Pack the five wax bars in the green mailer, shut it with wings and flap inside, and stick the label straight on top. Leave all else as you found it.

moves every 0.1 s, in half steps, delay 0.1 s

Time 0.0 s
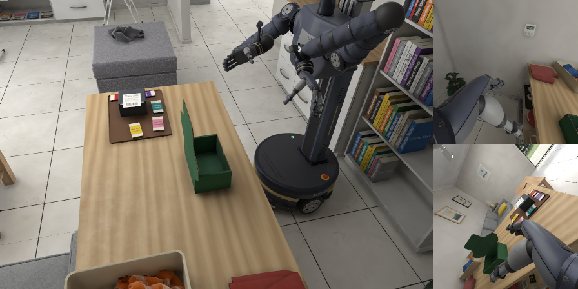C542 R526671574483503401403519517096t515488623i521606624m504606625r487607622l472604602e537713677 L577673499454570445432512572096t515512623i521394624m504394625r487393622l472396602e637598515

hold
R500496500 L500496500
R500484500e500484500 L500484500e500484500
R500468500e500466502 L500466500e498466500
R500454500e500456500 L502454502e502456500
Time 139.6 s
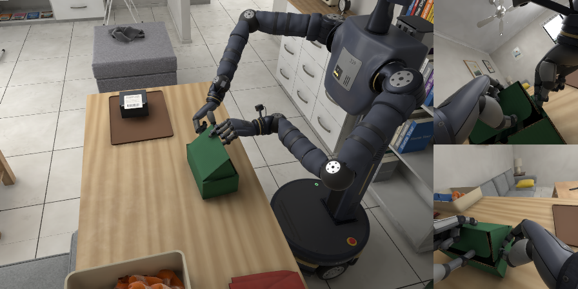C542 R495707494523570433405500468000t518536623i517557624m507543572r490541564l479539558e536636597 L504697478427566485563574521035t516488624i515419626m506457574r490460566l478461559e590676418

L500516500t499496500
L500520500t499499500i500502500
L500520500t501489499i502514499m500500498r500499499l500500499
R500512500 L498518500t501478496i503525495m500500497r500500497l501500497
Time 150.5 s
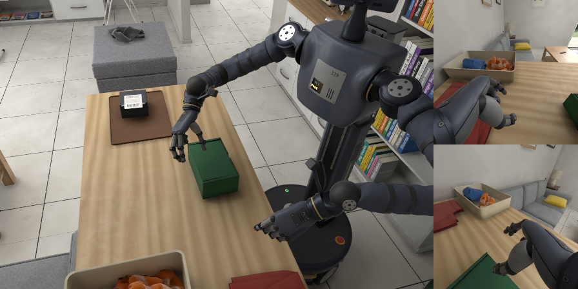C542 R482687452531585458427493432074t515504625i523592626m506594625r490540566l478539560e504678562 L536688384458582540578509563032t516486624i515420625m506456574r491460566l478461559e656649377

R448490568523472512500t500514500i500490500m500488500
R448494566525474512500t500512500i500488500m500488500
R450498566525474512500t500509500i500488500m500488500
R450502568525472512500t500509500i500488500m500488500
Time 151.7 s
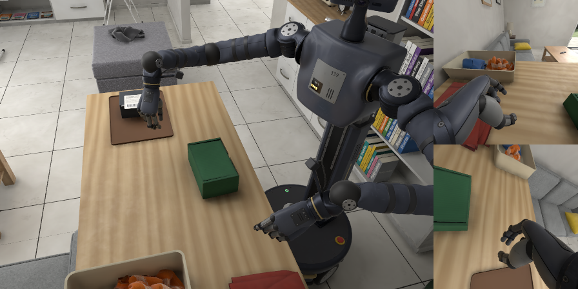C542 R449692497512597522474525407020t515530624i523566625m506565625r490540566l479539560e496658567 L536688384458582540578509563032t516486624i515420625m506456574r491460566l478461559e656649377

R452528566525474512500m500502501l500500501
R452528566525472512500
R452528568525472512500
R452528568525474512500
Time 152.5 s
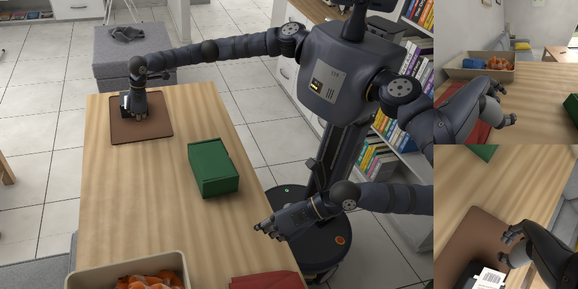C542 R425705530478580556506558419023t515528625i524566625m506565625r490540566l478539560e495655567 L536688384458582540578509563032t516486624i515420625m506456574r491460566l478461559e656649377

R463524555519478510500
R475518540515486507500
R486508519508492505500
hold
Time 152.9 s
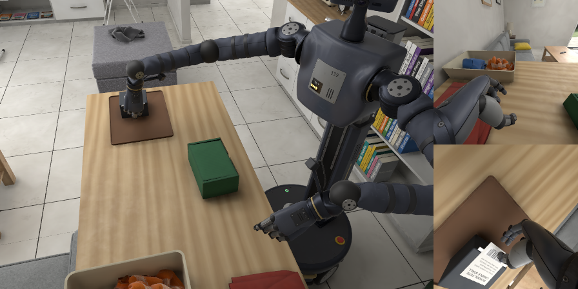C542 R416710542463569562513570430023t515528625i524566625m506565625r490540566l478539560e495655566 L536688384458582540578509563032t516486624i515420625m506456574r491460566l478461559e656649377

hold
R499498508498496502500
R497498518498492502500e502494520
R494500528500494500500e504492518
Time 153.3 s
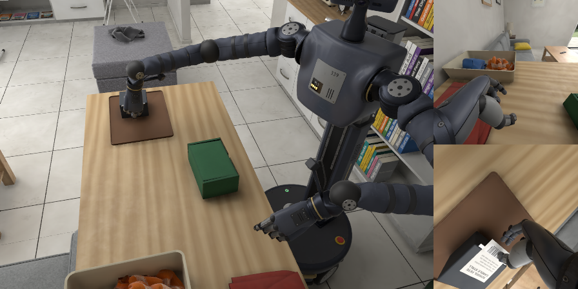C542 R415710543461568562514571431023t515528625i524566625m506565625r490540566l478539560e495655568 L536688384458582540578509563032t516486624i515420625m506456574r491460566l478461559e656649377

R494500530500496500500e503494514
R494500526
R497500518
R499500510
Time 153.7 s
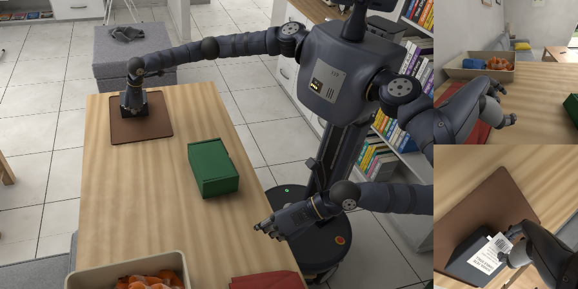C542 R414710549458568560516571431023t515528625i524566625m506565625r490540566l478539560e496654571 L536688384458582540578509562032t516486624i515420625m506456574r491460566l478461559e656649377

hold
hold
hold
R500498496t500506500i500496500m500495500
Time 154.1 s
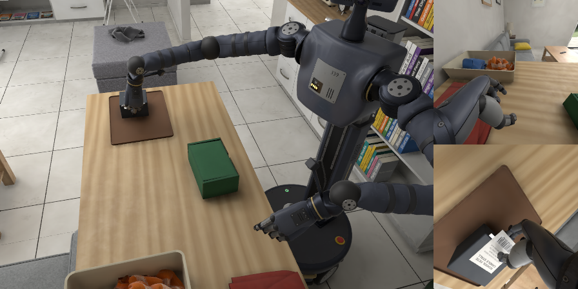C542 R414710550458568560516571431023t515528625i524566625m506565625r490540566l478539560e496654571 L536688384458582540578509563032t516486624i515420625m506456574r491460566l478461559e656649377

R500496494
R500494494t500506500i500495500m500494500
R500494496t500505500i500495500m500494500
R500496496500500498500t500505500i500495500m500494500
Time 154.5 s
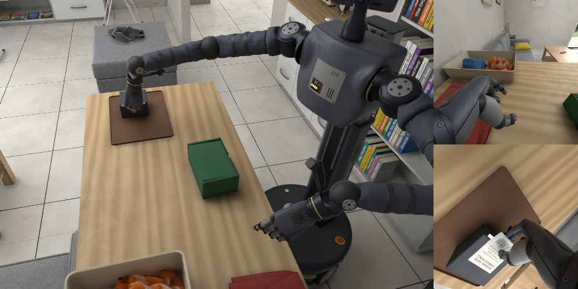C542 R414709549458568560516571431011t515534625i524561625m506559626r490540566l478539560e496654571 L536688384458582540578509563032t516486624i515420625m506456574r491460566l478461559e656649377

R500496496t500505500i500495500m500494500
Rt500505500i500495500m500494500
R500496498t499505500i500494500
R500492500t500504498i499498499m500498498r500500499
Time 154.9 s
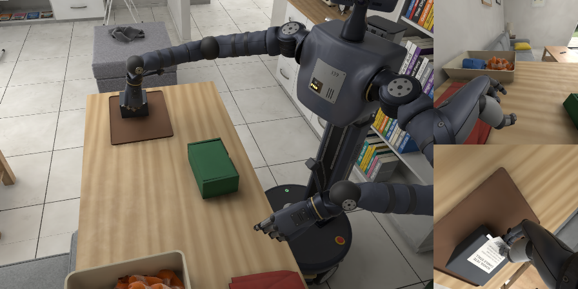C542 R414708548459569560517570431000t515539625i524556626m506553626r490540566l478539560e496653570 L536688384458582540578509563032t516486624i515420625m506456574r491460566l478461559e656649377

R500488504t500509496i499497498m500496497r500500497l501500498
R497478508t501509496i499496498m499495497
R497468510t501511496i498489496m499493497r500500497l501500497
R497464514t501512497i498492498m499491497r500500497
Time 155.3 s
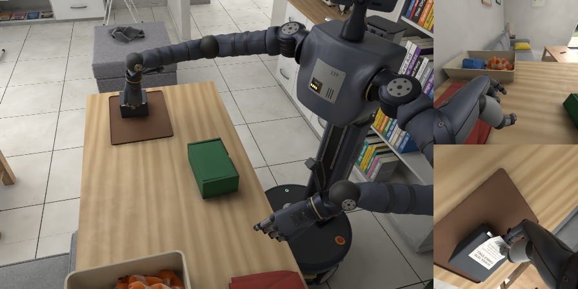C542 R413705550459569560517570431000t515541624i524554625m506553626r490540564l479539558e495652571 L536688384458582540578509563032t516486624i515420625m506456574r491460566l478461559e656649377

R497466516t501513496m500492497r500500497l500500498
R496466520t501515495m500492496r500500497l500500498
R496466520t501516494i499493497r500500497l500500498
R496464522t501517493i499492496m499492495l501501498
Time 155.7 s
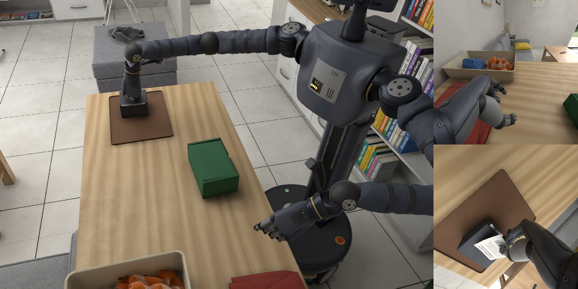C542 R413698553459569560517570431000t515542624i523553626m507551626r490540561l479539555e495649573 L536688384458582540578509563032t516486624i515420625m506456574r491460566l478461559e656649377

R494462522
R497462518m498491495r500501498l500501498
R497456512
R500444502
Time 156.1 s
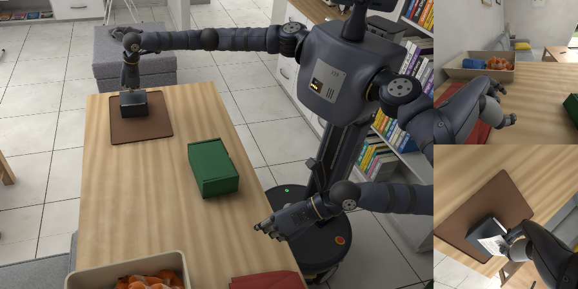C542 R412689557459569560517570431000t515542624i524553625m506552626r490541558l479541552e495646574 L536688384458582540578509563032t516486624i515420625m506456574r491460566l478461559e656649377

R507438489502496500500r499501499l500501499
R531456466502484500500
R552482448500474500500
R563496439500468500500r500502499e519508542
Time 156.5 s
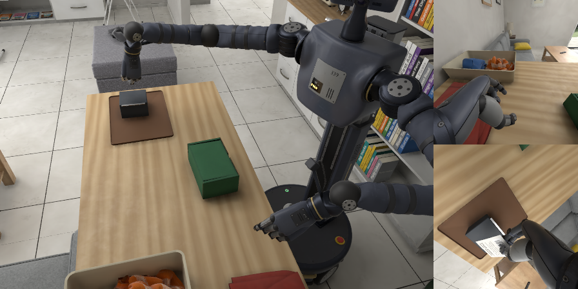C542 R416678552454568557522571433000t515542624i524553625m506552626r490542557l478542551e495643576 L536688384458582540578509563032t516486624i515420625m506456574r491460566l478461559e656649377

R565500437500466500500
R565502437500466498500
R565504437498466498500
R565502437498466498500
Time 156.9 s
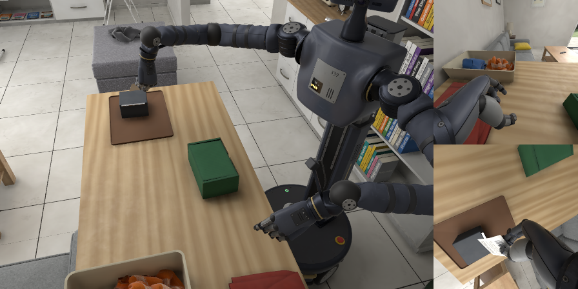C542 R430678538441568543539571441000t515542624i524553625m506552626r490543556l478542551e498644583 L536688384458582540578509562032t516486624i515420625m506456574r491460566l478461559e656649377

R565502437500466498500
R563502437500466500500
R563502437500466500500
R563502437498466498500
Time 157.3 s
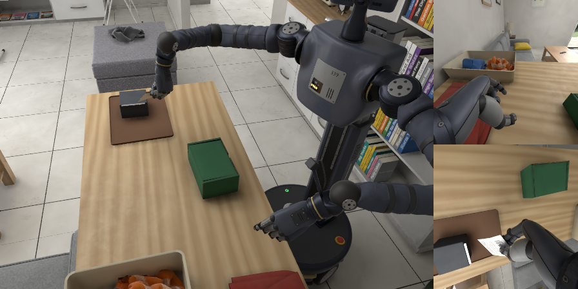C542 R443678524431568526552571453000t515542624i524553625m506552626r490543556l478542551e499646585 L536688384458582540578509562032t516486624i515420625m506456574r491460566l478461559e656649377

R561500437498466498500
R561500437500466500500e492502481
R561502437500466500500e490500477
R561500437500466498500
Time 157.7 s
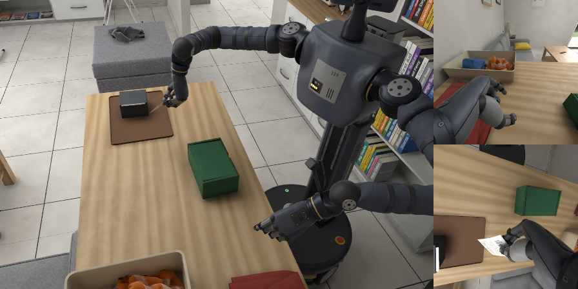C542 R457678509427568508563571468000t515542624i524553625m506552626r490543556l478542551e498647582 L536688384458582540578509563032t516486624i515420625m506456574r491460566l478461559e656649377

R561500439500466498500
R561502439500466500500t501516494i497491497m500491496
R561502439500466500500
R561500439500466500500
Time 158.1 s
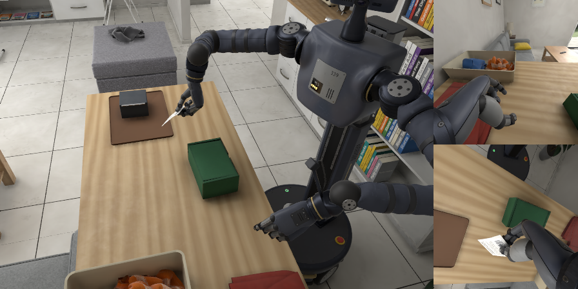C542 R469679497427568491569571484000t515542624i524553625m506552626r490543556l478542551e496649575 L536688384458582540578509563032t516486624i515420625m506456574r491460566l478461559e656649377

R559500439498466500500
R559500437498466498500
R559500437500466498500
R559500439500466500500
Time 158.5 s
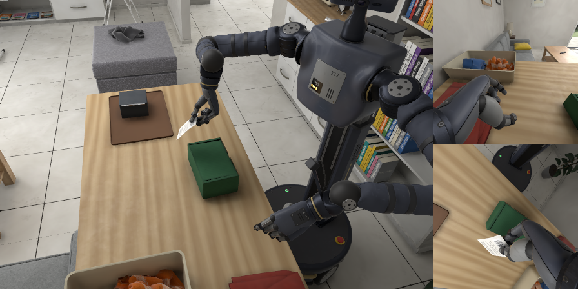C542 R485679480434568470571570504000t515542624i523553625m507551626r490543556l478542551e494651565 L536688384458582540578509563032t516486624i515420625m506456574r491460566l478461559e656649377

R557500440500468500500
R548500452500474500500
R535500465500482500500
R518500481498490500500
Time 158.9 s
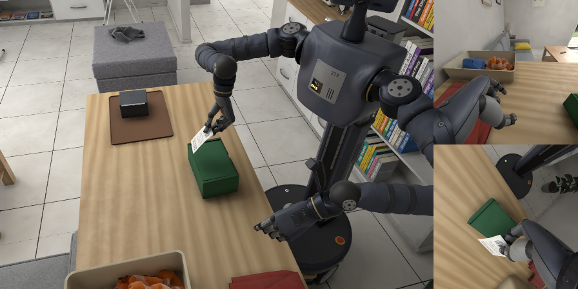C542 R496679468441568457568571519000t515542624i523553625m507551626r490543556l478542551e492652553 L536688384458582540578509563032t516486624i515420625m506456574r491460566l478461559e656649377

hold
hold
hold
hold
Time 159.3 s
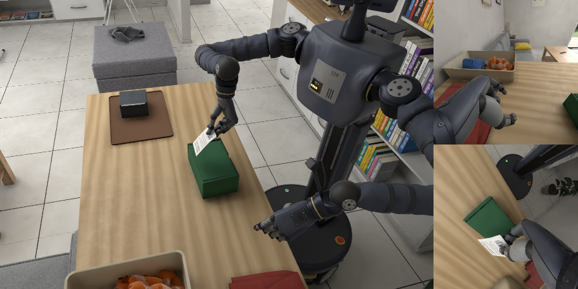C542 R498679467443568455568571521000t515542624i523553625m507551626r490543556l478542551e492653551 L536688384458582540578509562032t516486624i515420625m506456574r491460566l478461559e656649377

hold
R500500502
R498500502
hold
hold
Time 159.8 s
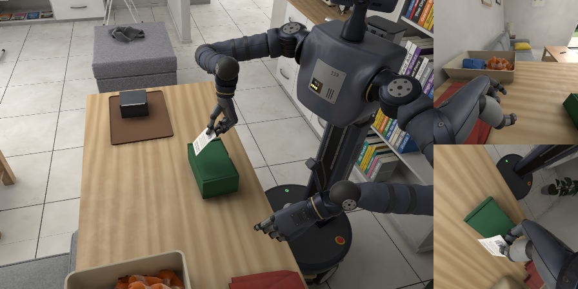C542 R498679467443568455568571521000t515542624i523553625m507551626r490543556l478542551e492653551 L536688384458582540578509563032t516486624i515420625m506456574r491460566l478461559e656649377

hold
R502502500502498500500 L489500515500508500500t500491500i500508500
R504504502504498500500 L475502532498516498500t500488500i500512500
R504506502504496500500 L460506549498526496500t499489500i500512500
R504508502504496502500 L449508562498534496500t500497500i500505500
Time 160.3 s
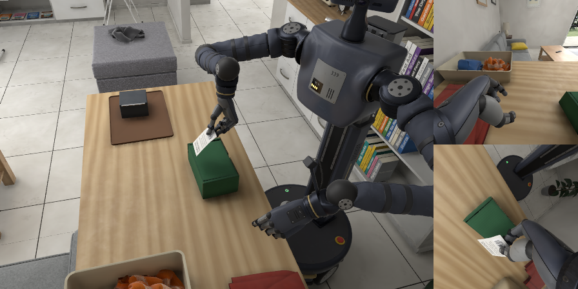C542 R498679467443569455567570522000t515542624i523553625m507551626r490543556l478542551e492653551 L534688387461582542581509558022t516479624i515427625m506456574r491460566l478461559e653650376

R504510502506496502500 L444506570496536496500t500494498i501508498m500500499r500500499
R506510502506496500500 L444506570496536496500t500499500i500504500m500500501r499500500
R506508502504494500500 L444506570498536498500t500498500m500500501e415516505
R506508502504494502500 L446506570498536498500t500499501r500500501e415512509
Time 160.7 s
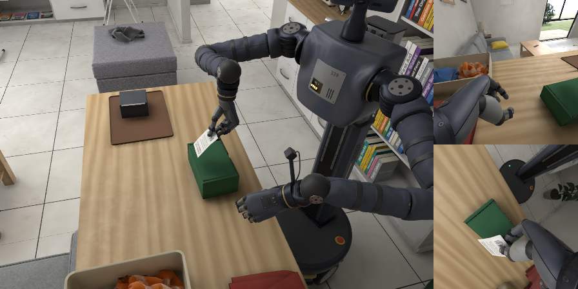C542 R499681467444570456566570527000t515542624i523553625m507551626r490543556l478542551e492653550 L522690402476584549594507534010t515472623i516437625m506456573r490460565l478461559e636655376

R506508502506496502500 L446506570496536496500t500495499i500506498r501500500e412512515
R506508502506496500500 L444506570496536496500t501485496i502516495m500500497r500500497l501500498e408510521
R504506502504496500500 L444506570498536496500t500497499i500503499m500500499r499500500l501500500
R504504502t500516494i499491496m498492496 L446508570498534496500t501495499i501504499m500500498r500500499l500500499
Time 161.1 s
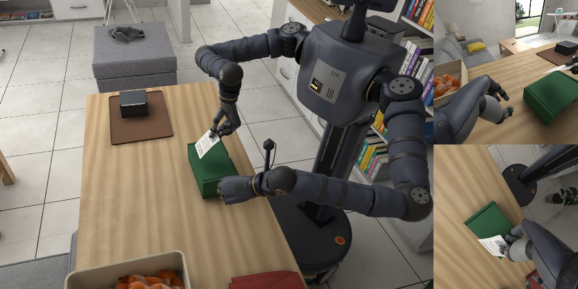C542 R500683468444571456564570532000t515542624i523553625m507551626r490543556l478542551e493653549 L511691417493585551600504506001t515466623i516444623m506456574r490460565l479461559e617658379

R502502500 L446506570496534498500t499507503i498490503m500500502r500500502l500500501
R502502500502500500500 L446506568496534498500t499506502l500500501
L457506557498528498500
L471504540498520498500
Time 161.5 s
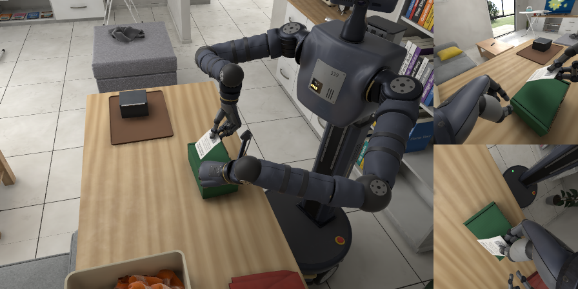C542 R501684468445571457563570534000t515541624i524552625m506551626r490543556l478542551e493654548 L499693432509586550598501480004t515467624i516439625m506456574r490460566l479461559e596660388

R500498500 L484500521498510500500
Li500499500
L502500500500500500500
hold
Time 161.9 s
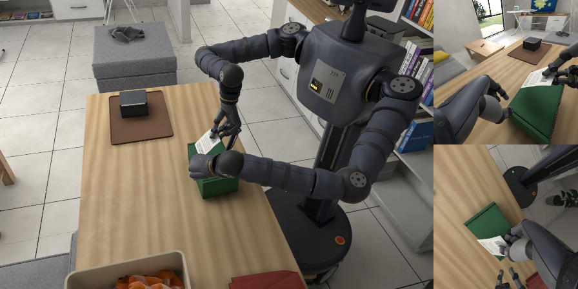C542 R501684468445571457563570534000t515541624i524552625m506551626r490543556l478542551e493653548 L495693438515587548595500470008t515469624i515437625m506456575r490460566l478461559e588659393

R500502500498500500500
R494510498492500497500
R490520497488502497500
R494528500
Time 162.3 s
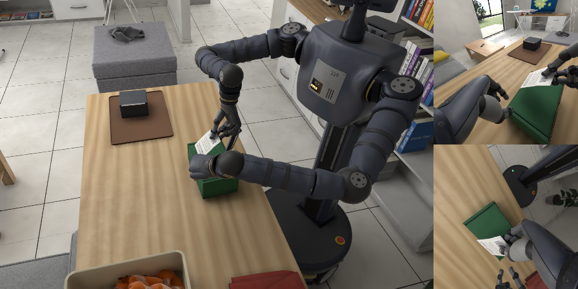C542 R500685468445571455564570532000t515541624i524552625m506551626r490543556l478542551e493654550 L495694438515587548595500470008t515470624i515437625m506456575r490460566l478461559e588659393

R502530502
R510528503498500500500
R516524503 L500500502
R520524506 L497504516
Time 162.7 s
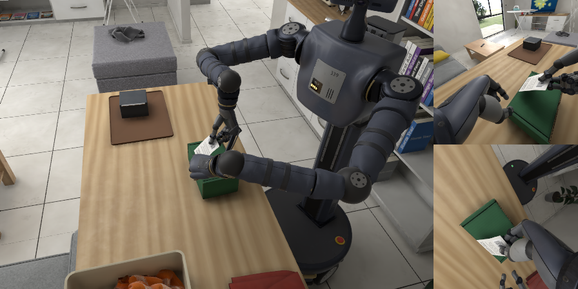C542 R500691468445569453565571529000t515541624i524552625m506551626r490543556l478542551e494658553 L495694438515587548595500470008t515470624i515437625m506456575r490460566l478461559e588659393

R517526507 L493508534
R516526505 L490512545
R516526505 L490514553e485502515
R514526505 L489514555
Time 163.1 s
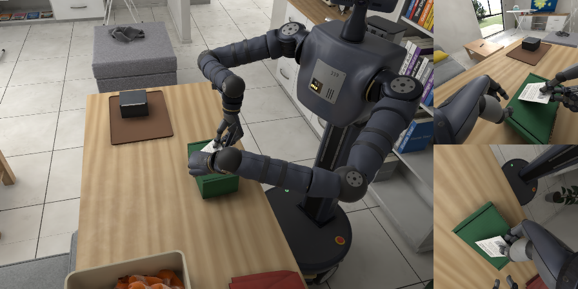C542 R504696469445569453565571529000t515541624i524552625m506552626r490543556l478542551e495661554 L494695444515587548595500470008t515470624i515437625m506456575r490460566l478461559e586661395

R510524503 L490514551
R506514502 L492514548
L493510540
L496504522
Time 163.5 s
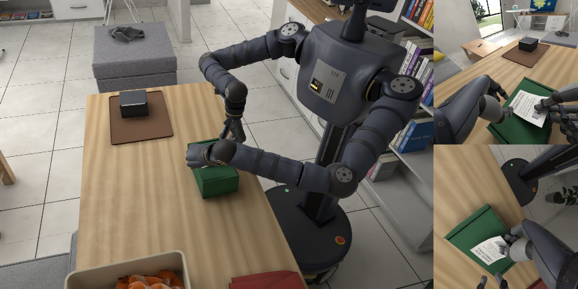C542 R506701470445569453565571529000t515541624i524552625m506552626r490543556l478542551e496663555 L491699456515587548595500470008t515470624i515437625m506456575r490460566l478461559e582662399

L499502508
L500500500
hold
hold
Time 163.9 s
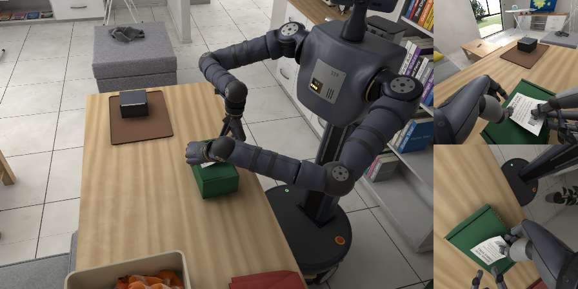C542 R506701470445569453565571529000t515541624i524552625m506552626r490543556l478542551e496663555 L491699458515587548595500470008t515470624i515437625m506456575r490460566l478461559e581662400

hold
hold
L498498500
hold
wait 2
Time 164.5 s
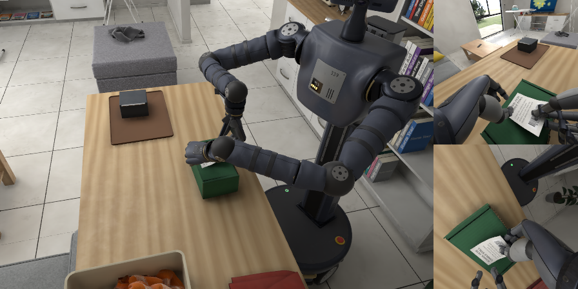C542 R506701470445569453565571529000t515541624i524552625m506552626r490543556l478542551e496663555 L490699458515587548595500470008t515470624i515437625m506456575r490460566l478461559e581662401

L503506506
L507512515
Rm500493496 L510520525500498500500
L512524529
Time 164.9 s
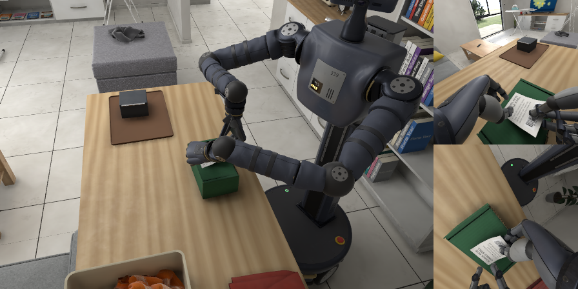C542 R506701470445569453565571529000t515541624i524552625m506552626r490543556l478542551e496663555 L491701461515587548596500470008t515470624i515437625m506456575r490460566l478461559e581663401

R500502500 L510526519
R498504498 L507524507
L506518499
L502514496
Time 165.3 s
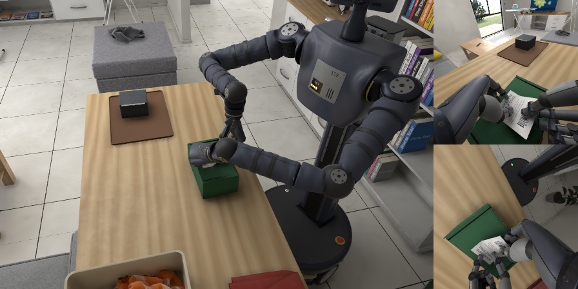C542 R506702470445569453565571529000t515542624i524552625m507552626r490543556l478542551e496663555 L493706464515587548596500471007t515469624i515437625m506456575r490460566l478461559e582666401

R500500500 L502510498
L502506500
R498502500 L506496502t499503501
R496504500 L510488505
